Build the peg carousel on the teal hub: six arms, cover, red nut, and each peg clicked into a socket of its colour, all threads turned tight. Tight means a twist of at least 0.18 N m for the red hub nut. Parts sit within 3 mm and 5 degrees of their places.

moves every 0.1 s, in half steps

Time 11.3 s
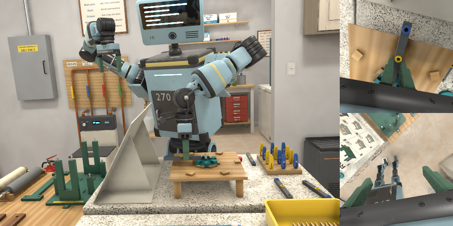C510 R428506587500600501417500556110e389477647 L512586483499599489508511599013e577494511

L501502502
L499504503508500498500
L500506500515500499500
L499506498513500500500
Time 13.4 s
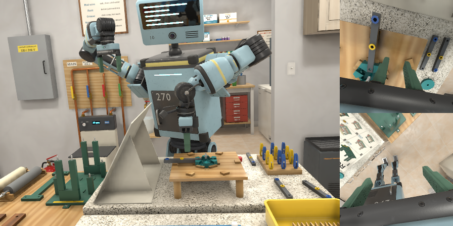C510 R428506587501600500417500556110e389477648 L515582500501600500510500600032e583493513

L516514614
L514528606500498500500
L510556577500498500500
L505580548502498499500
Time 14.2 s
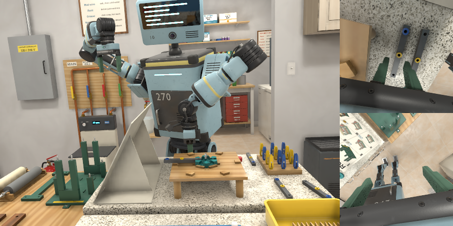C510 R428506587500600501417500556110e389476648 L519601525501600501508499600032e576498510

L500500500
hold
L500504500
L503514501
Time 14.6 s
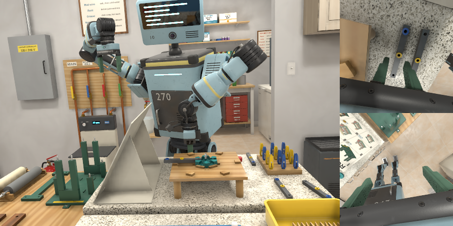C510 R428506587500600501417500556110e389476648 L519602525501600501508499600032e576498510

L506526504
L506534504
L503532501498502501468
L500520500
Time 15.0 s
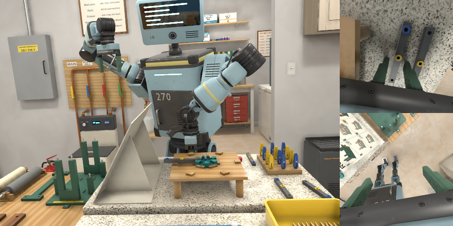C510 R428506587500600501417500556110e389476648 L520608526501600500508500600029e575502509

L500506500500500500500
hold
L500496500
L500474500499500503500
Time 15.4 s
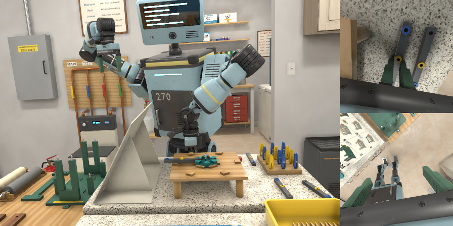C510 R428506587500600501417500556110e389476648 L520609526501600500508500600013e574502509

L499446498496502506500
L498416492496514506500
L500400482496532506500e560454529
L504414461495552504500e564470527
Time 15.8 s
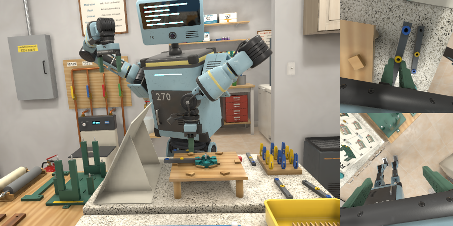C510 R428506587501600500417500556110e389476648 L519592524495600498520503598013e584493513

L509442438495568503500
L507456426492576502500
L508470419492578502500
L509482416489576501500
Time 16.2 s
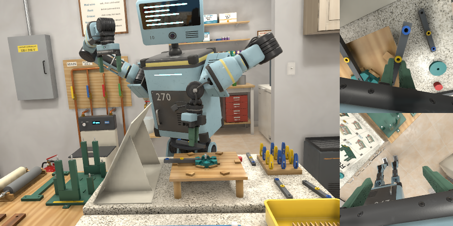C510 R428506587501600500417500556110e389477648 L521582509492600496567508574013e594492517

L508498428491566500500
L507516448493548499500
L503522470496528500500
hold
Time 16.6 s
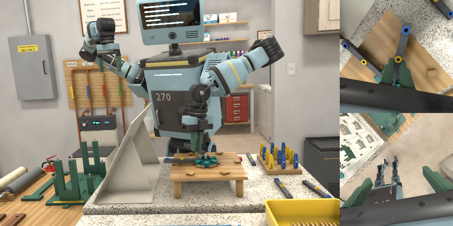C510 R428506587501600501417500556110e389477648 L522584497490599495589511543013e595495516

hold
hold
hold
L498506501
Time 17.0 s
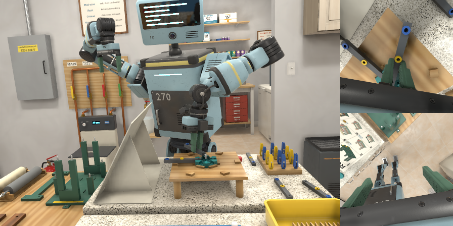C510 R428506587500600500417500556110e389477648 L522584497490599495590512543013e595495516

L497510504
L497510504
L498506501
L500504500
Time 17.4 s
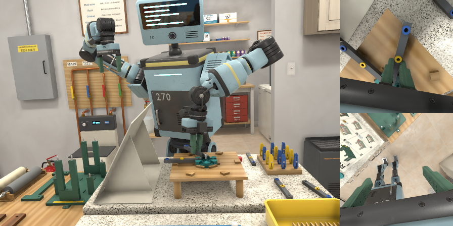C510 R428506587500600501417500556110e389477648 L521586497490599495590511543013e594496516

L503502501
L501504502503500492500
L498506501507500486500
L497504499506500489500
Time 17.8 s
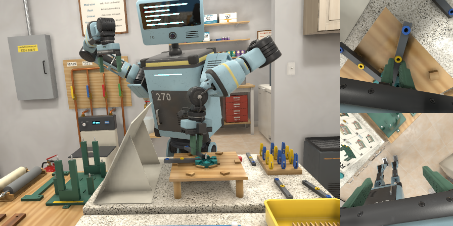C510 R428506587500600501417500556110e389477648 L522587497495600497590506543013e590495515

hold
L500500500
hold
hold
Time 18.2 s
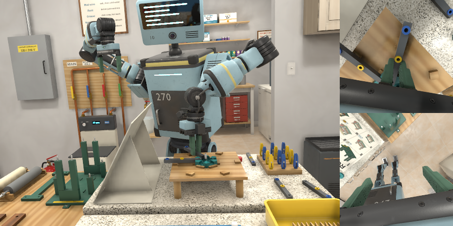C510 R428506587500600500417500556110e389477648 L522587497497600498590504543013e589495514

L501504502503504496500
L503508501504506494500
L502508499502504495500
L500506500501502497515
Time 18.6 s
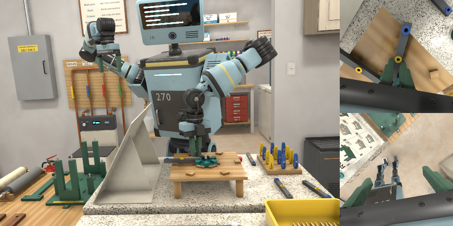C510 R428506587500600501417500556110e389477648 L522588497500600500591500541013e587495513

hold
hold
hold
L500496500
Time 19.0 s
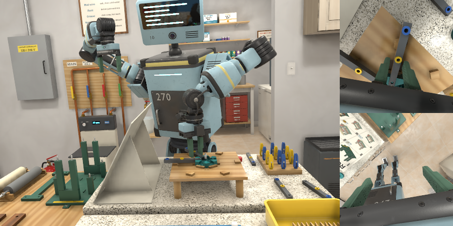C510 R428506587500600501417500556110e389477648 L522589497500600500591500540028e587495513

L501478502
L499460507500506500504
L493458528500538500500
L486468551502570499500e509494505
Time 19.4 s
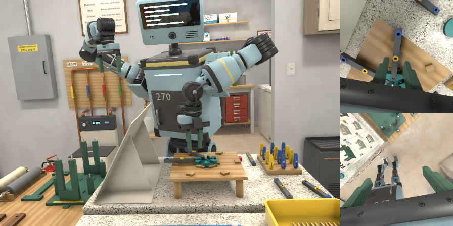C510 R428506587500600501417500556110e389477648 L521581501500600500598500522032e588492515

L482484566502590499500
L483498572500596500500
L482504575500596500500
L480508576500596500500
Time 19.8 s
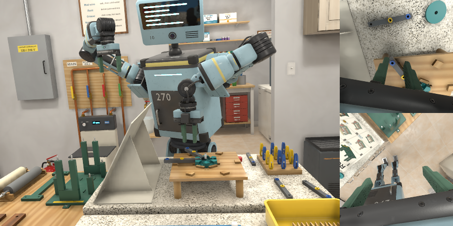C510 R428506587500600501417500556110e389477647 L517580517501600500588500452032e587491515

L480512576500596500500
L481516573500596500500e464502490
L483526568500598500500e456510487
L484540560500594500500e447516485
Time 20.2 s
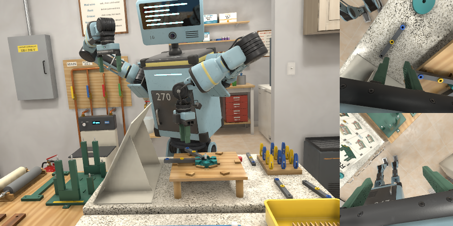C510 R428506587500600501417500556110e389476648 L513585533501600500533499406032e578491513

L489560543502574499500
L493572523502550499500
L497568508500524500500
L499552503
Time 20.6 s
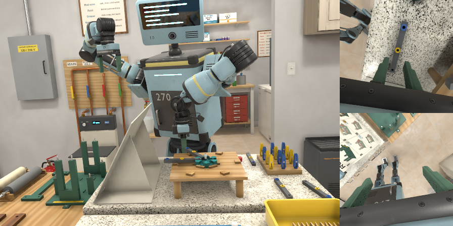C510 R428506587500600501417500556110e389477647 L512599537501600500502500400032e568498509

L500528500501500502500
hold
hold
hold
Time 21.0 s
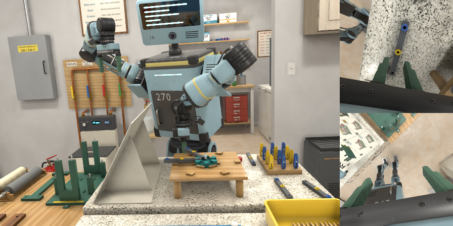C510 R428506587500600500417500556110e389477648 L512601537500600500502500400032e567500508

L503514501500502500500
L505530502e497524495
L503536501e495530494
L500530500500500500468
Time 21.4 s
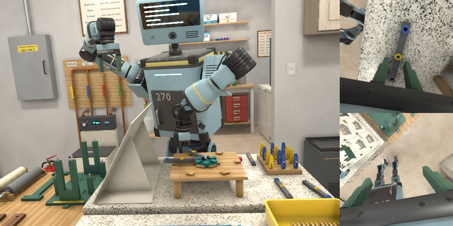C510 R428506587500600500417500556110e389476648 L513607538501600500501500400031e566504508

L501518502
L500506500
hold
L500498500
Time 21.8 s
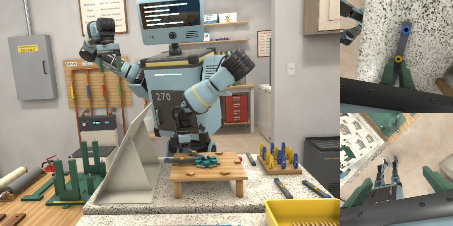C510 R428506587501600501417500556110e389476648 L513609538501600500500500400013e565505507

L500476500
L500448500
L500418500
L505400496500496500500e549442519
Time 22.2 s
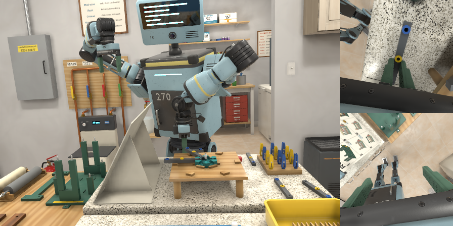C510 R428506587501600500417500556110e389476648 L513595538500600500501500400013e568498509

L519402474503478501500
L537416447504456505500
L551444421507442506500
L560476408509438505500
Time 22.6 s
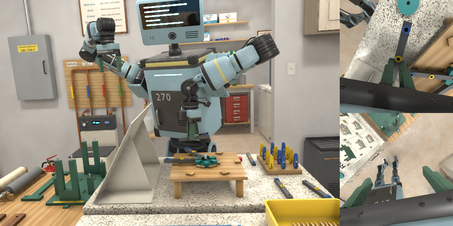C510 R428506587501600500417500556110e389477647 L521580524496600504534505406013e590492515

L563490400508438503500
L563494400505438502500
L560500403507440501500
L558508411508444503500
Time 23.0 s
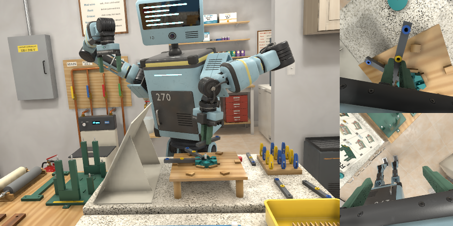C510 R428506587501600500417500556110e389477647 L534579503491599507572511432013e607500521

L542522434505458502500
L523530460502476499500e506520499
L509522482
L502508495499498498500
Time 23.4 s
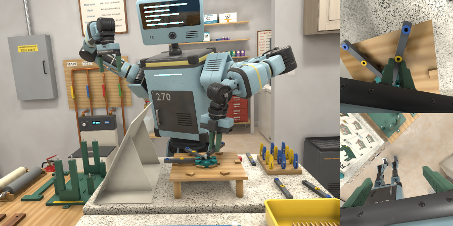C510 R428506587500600500417500556110e389476648 L539584496490599507582512444013e610504522

hold
hold
L499504503
L497508504
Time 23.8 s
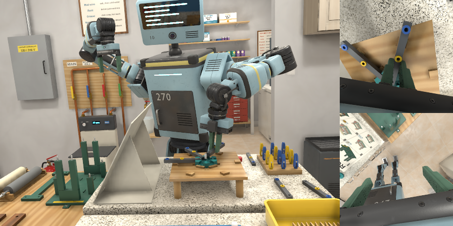C510 R428506587500600501417500556110e389477648 L539585496491599507582512444013e610504522

L496510502
L498506501
L502504499
L502504499
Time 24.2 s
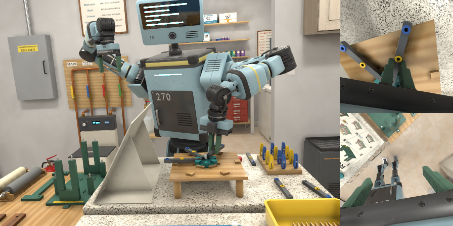C510 R428506587500600501417500556110e389477648 L538586496491599507582512444013e610504522

L502504499497500493500
L500506500491500486500
hold
hold
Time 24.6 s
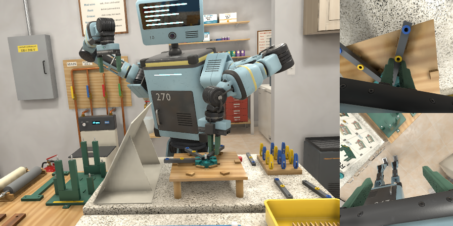C510 R428506587501600501417500556110e389477648 L538587496497600503583504444013e607502520

L500500500
hold
L500500500499500498500
L500504500496504495500
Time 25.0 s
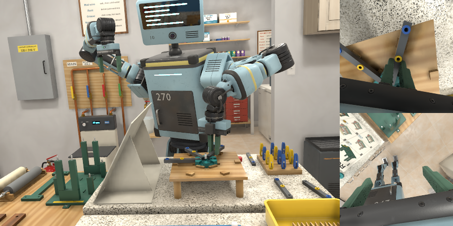C510 R428506587500600501417500556110e389477648 L538587496498600502582503443013e606502520

L502506499495506494500
L502508499497504495500
L500506500499502498515
hold
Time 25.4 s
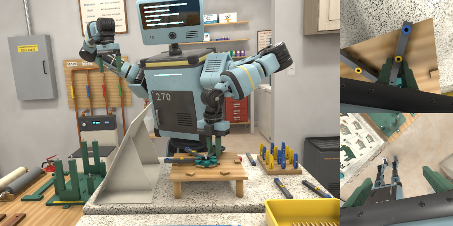C510 R428506587500600501417500556110e389477648 L539588496500600500581500441027e605501519

hold
hold
L500496500
L504474498
L512454492500498500504
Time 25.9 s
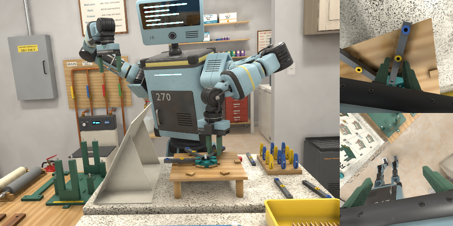C510 R428506587501600501417500556110e389477648 L539586496500600500581500441028e606501520

L543460469500486500500
L577478444500474500500
L596500431500470500500
L598514427500470500500
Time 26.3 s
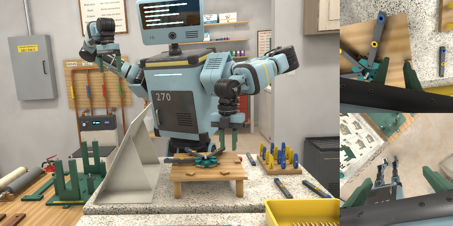C510 R428506587501600500417500556110e389477648 L553581485500600500589500455032e615505526

L600518426502468499500
L600518426502468499500
L600520426499468498500
L598528427499468498500e499516498
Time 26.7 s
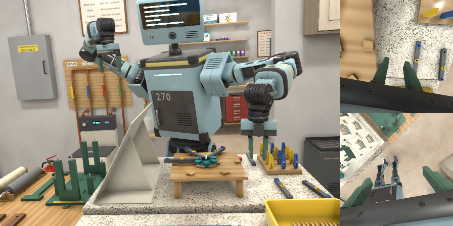C510 R428506587501600500417500556110e389477648 L574585469500600501597500477032e619509528

L585546436499470498500e484510485
L568566448499472498500e474508477
L537566467497482499500
L514560487
